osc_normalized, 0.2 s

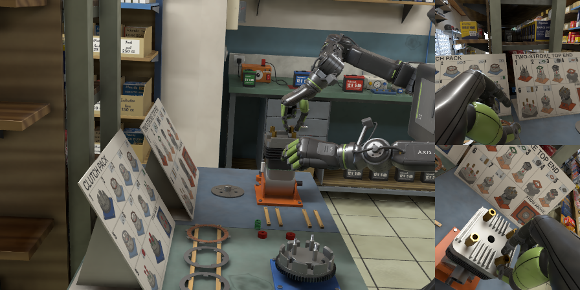R 498 -35 225, 0 -1 -100, 100 6 0, 6, tips 14 31 124, 17 61 126, 6 44 66, -10 40 57, -22 40 52. L 539 306 216, 46 -63 -63, -86 -15 -48, 15, tips 15 -26 124, 15 -68 125, 6 -43 74, -10 -40 66, -21 -39 60. Base. Camera 733 1591 611, 0 -96 -27, -100 -1 5

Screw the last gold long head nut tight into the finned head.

[0.003, 0.001, -0.001, 0.000, 0.003, 0.467, 0.75, 0.006, 0.002, 0.003, -0.004, 0.015, -0.003, 0.000, 0.000, 0.015, 0.000, 0.002, 0.021, 0.002, 0.000, 0.009, 0.001, -0.006, 0.001, 0.000, 0.000, 0.000, 0.68, 0.000, 0.000, 0.000, 0.000, 0.000, 0.000, 0.000, 0.000, 0.000, 0.000, 0.000, 0.000, 0.000, 0.000, 0.000, 0.000, 0.000, 0.000]
